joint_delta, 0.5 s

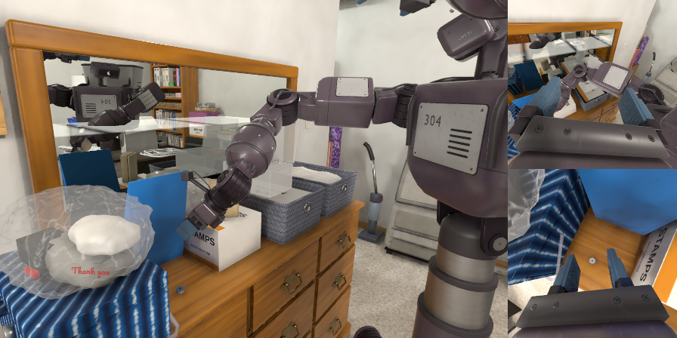R joints 86 36 -105 84 -139 57 106, 718 -117 181, 69 -14 -71, -20 -98 0, 46. L joints 85 56 -22 140 82 -48 -138, 307 0 711, 22 -97 -12, -97 -20 -11, 94. Torso joints 315. Camera 610 611 518, -8 -97 -24, -100 8 2

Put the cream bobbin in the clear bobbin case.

R416409491349437423499500 L498500500501499501500500
